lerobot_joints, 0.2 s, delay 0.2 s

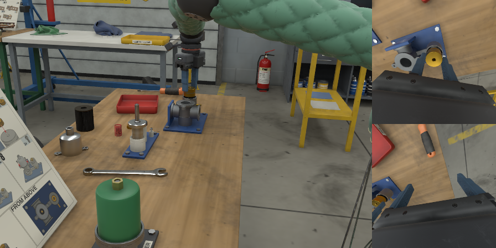R joints 99 55 -95 96 -85 92 -140, 821 -379 162, 0 0 -100, 0 -100 0, 110. L joints 106 14 -109 94 105 -75 53, 756 -125 116, 0 0 -100, -38 -93 0, 39. Torso joints 563. Camera 399 1098 467, 27 -89 -36, -95 -30 2
{"right_j1.pos": 98.7, "right_j2.pos": 55.5, "right_j3.pos": -94.8, "right_j4.pos": 95.6, "right_j5.pos": -85.4, "right_j6.pos": 91.6, "right_j7.pos": -140.0, "right_grip.pos": 100, "left_j1.pos": 106.5, "left_j2.pos": 13.8, "left_j3.pos": -108.7, "left_j4.pos": 93.6, "left_j5.pos": 104.9, "left_j6.pos": -74.8, "left_j7.pos": 53.1, "left_grip.pos": 36, "t1.pos": 563.3}

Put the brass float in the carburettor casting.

{"right_j1.pos": 98.6, "right_j2.pos": 55.5, "right_j3.pos": -94.8, "right_j4.pos": 95.6, "right_j5.pos": -85.4, "right_j6.pos": 91.6, "right_j7.pos": -139.9, "right_grip.pos": 100, "left_j1.pos": 106.4, "left_j2.pos": 13.6, "left_j3.pos": -109.7, "left_j4.pos": 93.7, "left_j5.pos": 104.8, "left_j6.pos": -73.8, "left_j7.pos": 53.1, "left_grip.pos": 27, "t1.pos": 563.5}
